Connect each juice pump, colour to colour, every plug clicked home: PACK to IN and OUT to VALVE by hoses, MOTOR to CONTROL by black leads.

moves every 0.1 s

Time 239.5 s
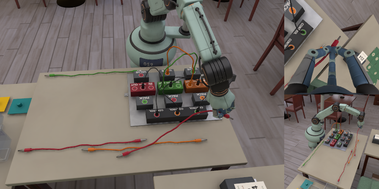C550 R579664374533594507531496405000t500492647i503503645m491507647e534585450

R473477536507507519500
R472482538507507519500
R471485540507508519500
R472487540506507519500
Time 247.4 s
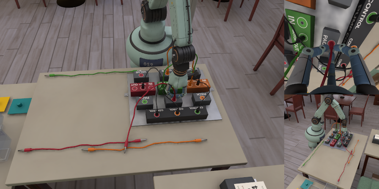C550 R543695419500600500482500402018t500482647i514508646m486508646e527565470

R500473500t500498500i503502501
R500463500t500501500m500500501
R500454500t500501500i499500500
R500450501499501500500m501500500
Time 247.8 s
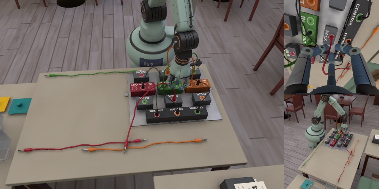C550 R543677419500600499482499402020t500482647i516509647m484509647e524559480

R500454501493502498500
R498461500486504496500
R492466496481508494500
R485473490480511494500
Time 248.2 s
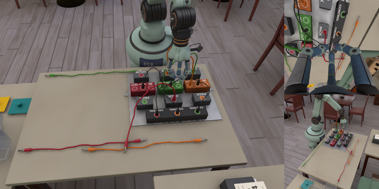C550 R540660418506597477472479406019t500482647i515509647m485509646e519551499

R474489480483515495500
R464505471486518496500
R459513467488518497500
R459515468488517497500
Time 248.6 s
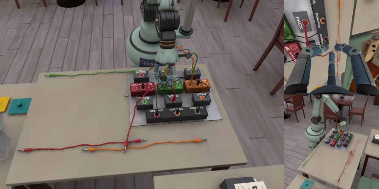C550 R525662405503590456449464422019t500482647i515509647m485509646e517551500

R459514468488517496500
R460513469488516496500
R467511475490512498500
R476509482492508498500
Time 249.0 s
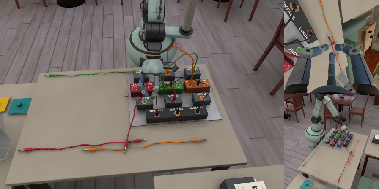C550 R510666392497582443432456441019t500482647i515509647m485509646e515554491

R479507485494507499500
R480507486494506499500
R475510482492507497500
R467514475490510496500
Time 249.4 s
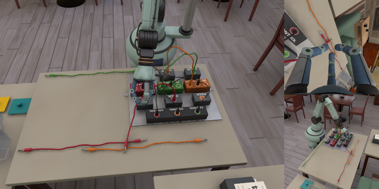C550 R501670385493575435425453454019t500482647i515509647m485509646e513557483

R464523472489511495500
R468533475490510494500
R476543482492508493500
R484550489493507493500
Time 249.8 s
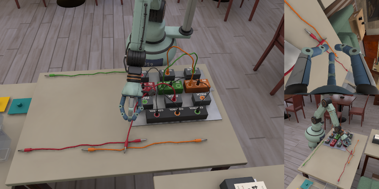C550 R488685374491567427415457470019t500482647i515509647m485509646e506567466

R490550494494506493500
R494544496496504494500
R496534498498503497500
R498525499
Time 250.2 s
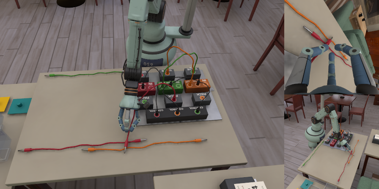C550 R486701373491564424410462478019t500482647i515509647m485509646e501581452

R500515500
R500506500500500500500
hold
hold
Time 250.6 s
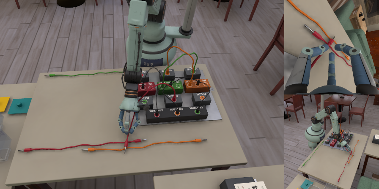C550 R486705372491564424410462478019t500482647i515509647m485509646e500584450

R500508495500501500500
R500515490500503500500
R500516490500503500500
R500514493500503500500
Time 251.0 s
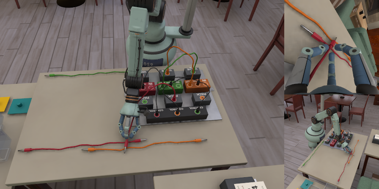C550 R486711369489564424410462481019t500482647i515509647m485509646e501589446

R500511496
R500508499
R500504500
hold
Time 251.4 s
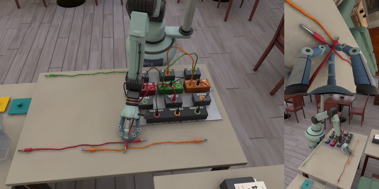C550 R486713368488564424409462482019t500482647i515509647m485509646e501592444

hold
R500501500t500505500i496497500m504497500
hold
R500501500t500505500i496497500m504497500
R500501500t500505500i501501500m505498500
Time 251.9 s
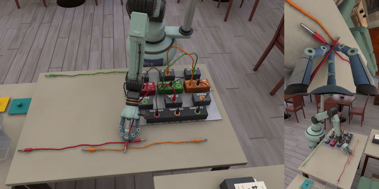C550 R486714368488564424409462482011t500487647i512507647m488506647e501592444

Rt500505500m505498500
Rt500506500m505498500
Rt500507499m505497499
Rt500508499m502498499
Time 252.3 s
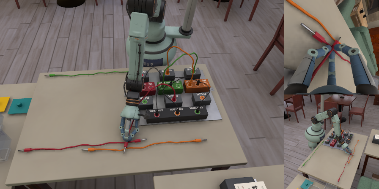C550 R486714368488564424409462482008t500491648i514508647m491506648e501593444

R500498499t500509498
R500495499t500507496i495497498m507494496
R500491500t500513493i487492494m515488491
R500488501t500514491i486492492m518486489
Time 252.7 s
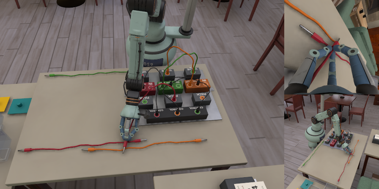C550 R486712368488564424409462482004t500493648i509505645m491508648e501591445

R500485500t500510495i495497498m512490494
R500483500t500509495i498499499m511491494
R500489500
R500495500
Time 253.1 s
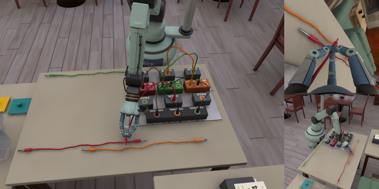C550 R486706368488564424409462482003t500492649i508503644m491507648e502586448

hold
R500500500
R500497500
R500482500501503498500
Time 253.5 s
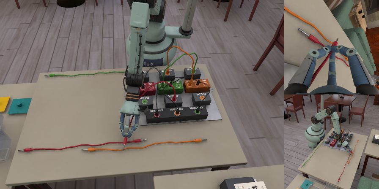C550 R486705368488564424409462482003t500492648i508503644m491507648e502585449

R501464501502505496500
R501453502502506495500
R501449502501507495500
R501447502501508494500
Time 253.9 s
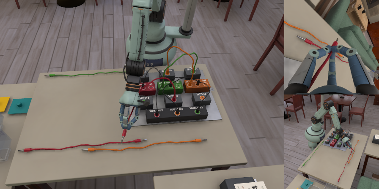C550 R486686369486567427406468490003t500492648i508503644m491507648e505572461

R502447504501508494500
R505449512501507493500
R508455521502506492500
R512463531505506491500
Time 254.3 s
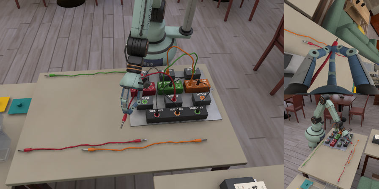C550 R488665374485570430402479500003t500492648i508503644m491507648e509560478

R515471539507506490500
R517477543507506490500
R518481545508505489500
R518487546509505489500
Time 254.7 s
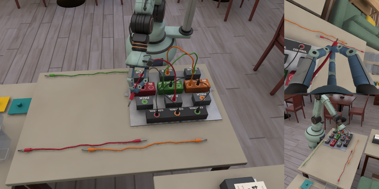C550 R494655391489577437401491506003t500492648i508503644m491507648e513551498

R518493548511505489500
R518497549512505488500
R519499549512505488500
R519501549512505488500
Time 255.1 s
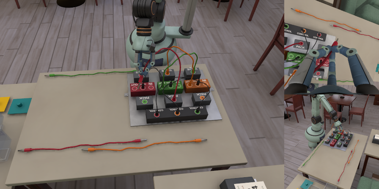C550 R504652415501588452401509515003t500492648i508503644m491507648e517549515

R518502548512506488500
R517509545515506487500
R515518540519506486500
R510530526523508486500
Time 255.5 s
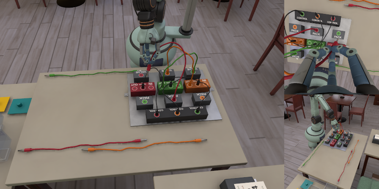C550 R511656435514595471406522527003t500492648i508503644m491507648e518548523

R504541513526508486500
R500545503526508486500
R499542499524508486500
R499535499519507489500
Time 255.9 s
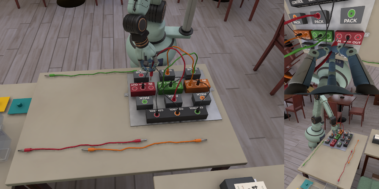C550 R513674439533594505416527548003t500492648i508503644m491507648e511553494

R499529499514506492500
R499523500508503495500
R499516500
R500508500
